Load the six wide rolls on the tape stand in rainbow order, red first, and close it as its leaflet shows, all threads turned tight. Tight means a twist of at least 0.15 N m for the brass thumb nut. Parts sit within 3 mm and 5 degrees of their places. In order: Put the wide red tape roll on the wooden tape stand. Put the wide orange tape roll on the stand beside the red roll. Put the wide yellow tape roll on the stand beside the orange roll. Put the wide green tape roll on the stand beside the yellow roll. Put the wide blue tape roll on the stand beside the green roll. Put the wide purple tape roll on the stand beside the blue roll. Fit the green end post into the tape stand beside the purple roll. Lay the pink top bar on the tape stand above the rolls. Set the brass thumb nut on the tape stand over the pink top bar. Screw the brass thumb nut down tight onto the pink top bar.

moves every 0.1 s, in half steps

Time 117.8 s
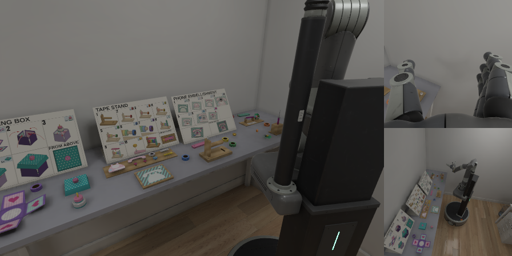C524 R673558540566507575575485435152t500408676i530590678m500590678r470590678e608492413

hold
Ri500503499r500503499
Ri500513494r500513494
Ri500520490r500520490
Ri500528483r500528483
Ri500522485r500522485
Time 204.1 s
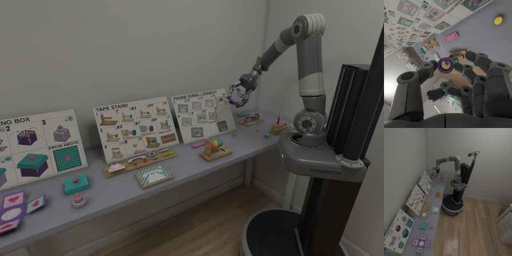C524 R564586547437569464576564489037t500463680i530547678m500523679r470475619e621494485

hold
hold
hold
hold
E510501
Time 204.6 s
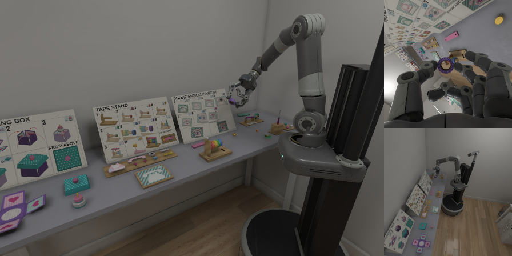C524 R563586547438569464577564490037t500463680i530547678m500523679r470475619e621494485

E532503
E562507
E594511
E621515
E641517
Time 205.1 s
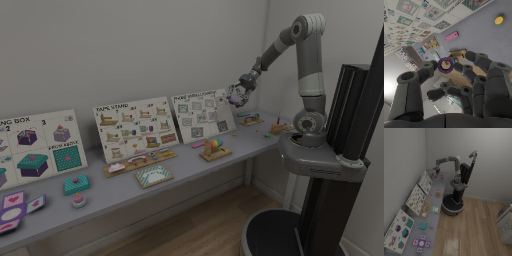C524 R563586547438569464576564490037t500463680i530547678m500523679r470475619e621494485

E651518
E651518
E640517
E619514
E590511
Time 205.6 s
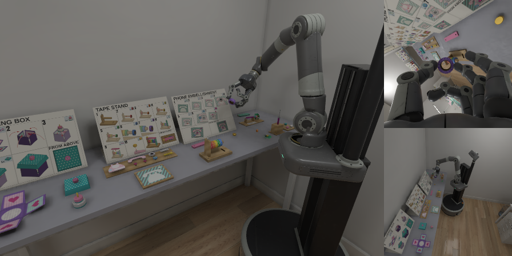C524 R563586547438569464576564490037t500463680i530547678m500523679r470475619e621494485

E556507
hold
hold
hold
hold
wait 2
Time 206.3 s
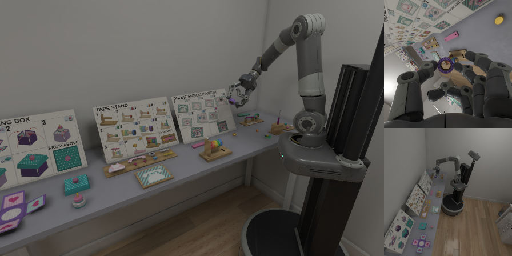C524 R563586547438569464577564490037t500463680i530547678m500523679r470475619e621494485

R499502487493508494500
R497508475486518489500
R496524458477530482500
R494542443469540479500
R492556433462542480500
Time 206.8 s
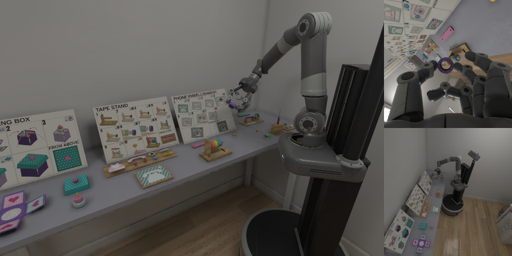C524 R562591539438571465578550463037t500463680i530547678m500523679r470475619e625493480

R490564430459540481500
R488566433454536486500
R487568438449534490500
R486568440448528492500
R484566444448522497500
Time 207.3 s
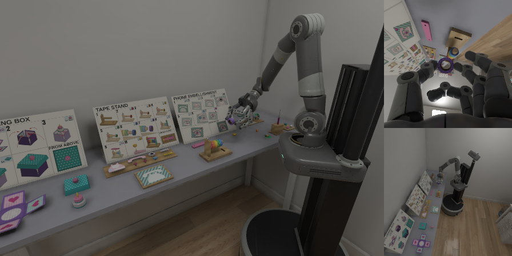C524 R559610520434561456563514424037t500463680i530547678m500523679r470475619e617495485

R481566447445518500500
R478566451446516502500
R476562456452512502500
R476556460461508502500
R476546471478504501500
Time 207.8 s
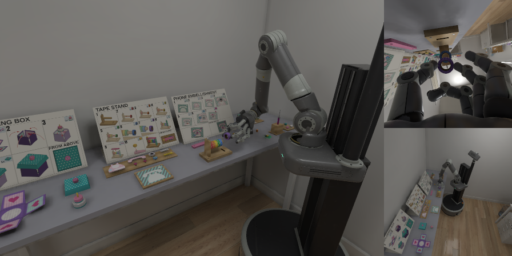C524 R552626507427537442553476418037t500463680i530547678m500523679r470475619e592511507

R478534481492502501500
R488516488
hold
hold
hold
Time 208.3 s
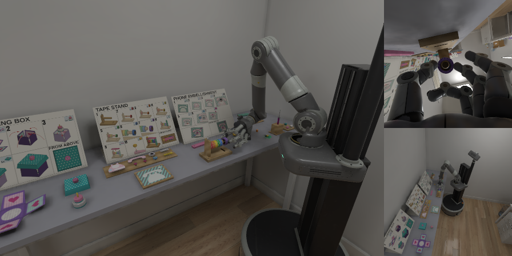C524 R550631504426534442552474419037t500463680i530547678m500523679r470475619e588515511

R500500500
hold
R503500501
hold
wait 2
R495498498500506500500
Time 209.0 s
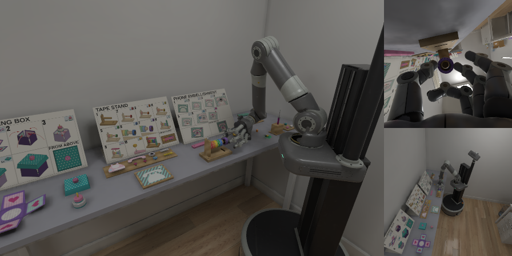C524 R550631504426534442552474419037t500463680i530547678m500523679r470475619e588515511

R491498495500510500500
R490498493500508500500
R490500493
R488500492
R488500492
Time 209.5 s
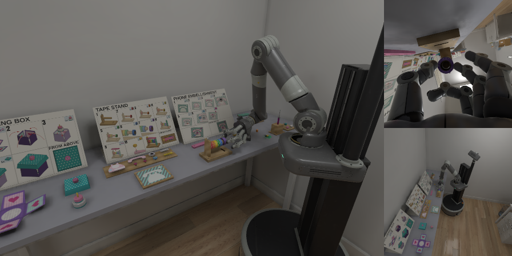C524 R547631503423534446548474416037t500463680i530547678m500523679r470475619e587514508

R490500493
hold
R495500498
R494500496
hold
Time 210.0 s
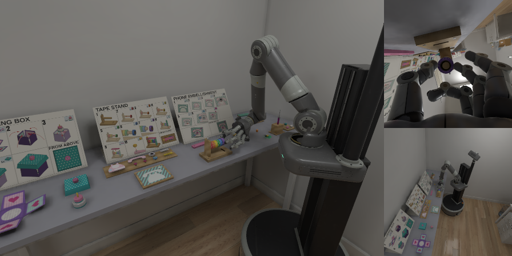C524 R545631502423534446548474416037t500463680i530547678m500523679r470475619e586514507

hold
R500498500
hold
Rt500491500m500505500
Rt500491499m500504499
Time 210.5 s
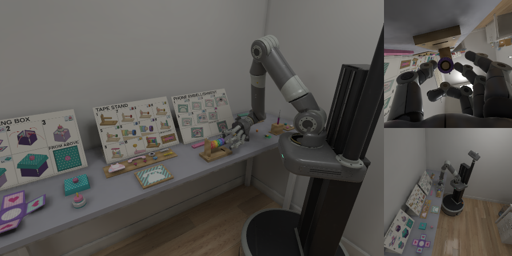C524 R545630501423534446548474416042t500460680i530547678m500525679r470475619e586514507

hold
Rt500494498m500505500
Rt500500498m500506500
Rt500503498m500506500
Rt500504498m500506500
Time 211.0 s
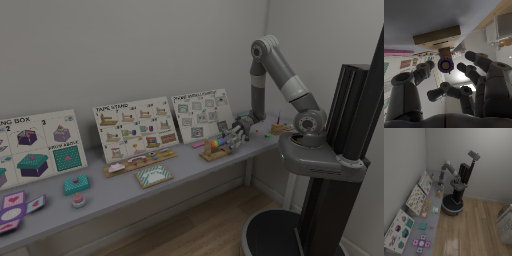C524 R545630501423534446548474416053t500456677i530547678m500532678r470475619e586514507

Rt500504499m500506500
Rm500505500
hold
hold
R506482504
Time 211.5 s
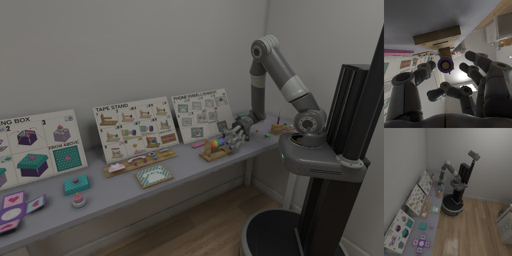C524 R545630501423534446548474416056t500459676i530547678m500538678r470475619e586514507

R510462509
R516444511
R516436511
R512444508
R506458504
